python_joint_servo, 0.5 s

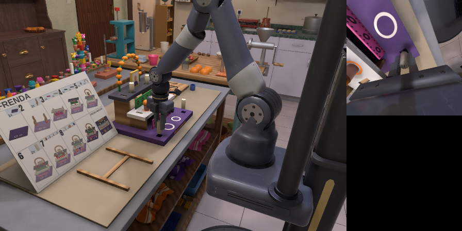R joints 11 38 103 0 39 94, 441 -76 80, 0 -1 -100, -97 26 0, 21. Torso joints 502. Base. Camera 11 779 595, 36 -82 -44, -91 -41 4
arm.servo_j([0.194, 0.659, 1.799, -0.007, 0.682, 1.642])
arm.gripper.move(0.021)
torso.move(0.502)
base.move(0.000, 0.000, 0.000)

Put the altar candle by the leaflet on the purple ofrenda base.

arm.servo_j([0.191, 0.663, 1.799, -0.009, 0.678, 1.646])
arm.gripper.move(0.015)
